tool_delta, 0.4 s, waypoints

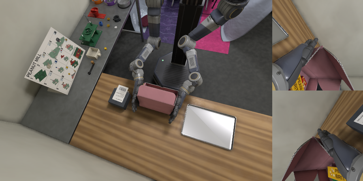R -56 833 261, 67 1 -74, -69 35 -63, 30, tips 55 104 74, 26 143 97, 4 154 102, -18 145 97, -42 121 87. L 40 832 228, -99 1 -14, -13 -34 93, 30, tips 56 -104 74, 26 -143 96, 4 -154 102, -18 -145 97, -42 -121 87. Base. Camera 1008, -13 92 36, 99 14 0

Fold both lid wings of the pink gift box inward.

R512527506501501500501t501500500i500500500r500500500l501500500 L512473504499501499501t499500500i500500500m500501500r500501501l502501502 B500500500
